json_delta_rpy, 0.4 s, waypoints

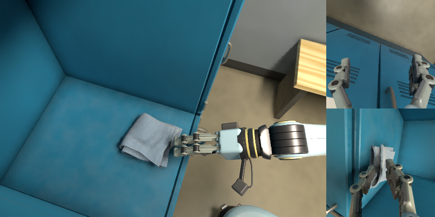R 473 -297 1057, 89 -9 -44, 44 -1 90, 22. L 501 241 879, 0 0 -100, 0 100 0, 104. Camera 540 -108 1636, -5 -46 -89, -100 4 3

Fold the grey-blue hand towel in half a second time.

{"right": {"position": {"x": -2.3, "y": 0.0, "z": 1.6}, "rotation": {"roll": 0.6, "pitch": -0.1, "yaw": -0.4}}, "left": {"position": {"x": 0.1, "y": -0.3, "z": 0.1}}}
